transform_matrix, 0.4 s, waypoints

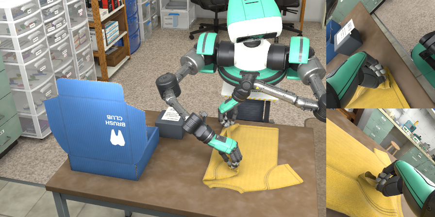R 646 -9 28, -1 23 -97, 0 97 23, 3, tips 15 38 124, 21 56 126, 4 56 125, -12 57 122, -28 59 109. L 357 -56 25, 0 18 -98, 1 98 18, 2, tips 15 -38 124, 21 -55 126, 4 -56 126, -13 -57 122, -28 -59 109. Base. Camera 1815 121 926, -83 -28 -49, -29 96 -5
right matrix: -1.000 -0.002 -0.013 0.646 -0.005 0.973 0.230 -0.009 0.013 0.230 -0.973 0.028; gripper: 0.003; thumb: 0.015 0.038 0.124; index: 0.021 0.056 0.126; middle: 0.004 0.056 0.125; ring: -0.012 0.057 0.122; little: -0.028 0.059 0.109
left matrix: -1.000 0.010 -0.003 0.357 0.009 0.984 0.178 -0.056 0.005 0.178 -0.984 0.025; gripper: 0.002; thumb: 0.015 -0.038 0.124; index: 0.021 -0.055 0.126; middle: 0.004 -0.056 0.126; ring: -0.013 -0.057 0.122; little: -0.028 -0.059 0.109
base: 0.000 0.000 0.000

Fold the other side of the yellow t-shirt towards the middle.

right matrix: -1.000 0.001 -0.015 0.645 0.000 0.997 0.082 0.059 0.015 0.082 -0.997 0.035; thumb: 0.015 0.038 0.125; index: 0.021 0.055 0.125; middle: 0.005 0.055 0.125; little: -0.027 0.059 0.109
left matrix: -1.000 0.010 -0.001 0.357 0.010 0.999 0.048 -0.023 0.002 0.048 -0.999 0.061; gripper: 0.003; middle: 0.004 -0.055 0.126
